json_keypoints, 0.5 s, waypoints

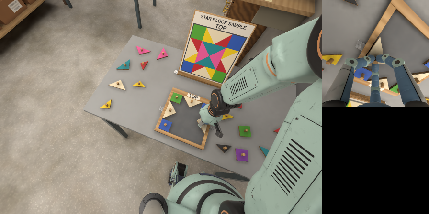R 298 108 41, 0 0 -100, -3 100 0, 7, tips 0 -10 146, 9 5 146, -12 7 146. Base. Head 21 67. Camera 26 231 714, 37 14 -92, 36 -93 0
{"arm": {"points": [298.0, 108.2, 161.3, 298.4, 94.8, 41.3, 297.7, 121.7, 41.3], "thumb": [0.0, -10.4, 145.7], "index": [8.9, 5.1, 145.8], "middle": [-12.0, 6.5, 145.8]}, "base": [0.0, 0.0, 0.000], "head": [0.366, 1.166]}

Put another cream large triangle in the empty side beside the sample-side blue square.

{"arm": {"points": [298.8, 105.5, 152.3, 299.1, 95.5, 32.3, 298.6, 115.5, 32.3], "thumb": [0.0, -1.4, 141.3], "index": [-3.8, -1.2, 137.9], "middle": [0.4, 0.0, 139.2]}}
